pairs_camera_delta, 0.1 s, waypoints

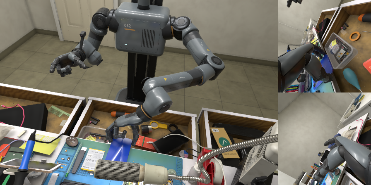R -269 -87 721, 43 57 -70, -90 25 -35, 71, tips 17 -13 122, 29 105 124, 6 44 75, -13 40 67. L -64 184 732, -18 94 30, 98 21 -6, 72, tips 16 -3 123, 28 -93 124, 6 -90 125, -13 -41 64. Camera 767, 6 -73 -68

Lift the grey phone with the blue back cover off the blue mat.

R: position x=+0 y=+0 z=+0 grip=+1 thumb thumb_x=+0 thumb_y=+0 thumb_z=+0 index index_x=+0 index_y=+1 index_z=+0 middle middle_x=+0 middle_y=+0 middle_z=+0 ring ring_x=+0 ring_y=+0 ring_z=+0 | L: position x=+3 y=-10 z=+13 rotation rx=+0.2 ry=-0.4 rz=-0.2 grip=-15 thumb thumb_x=+2 thumb_y=-4 thumb_z=+1 index index_x=+0 index_y=+3 index_z=+1 middle middle_x=+0 middle_y=+1 middle_z=+0 ring ring_x=+0 ring_y=+0 ring_z=-2
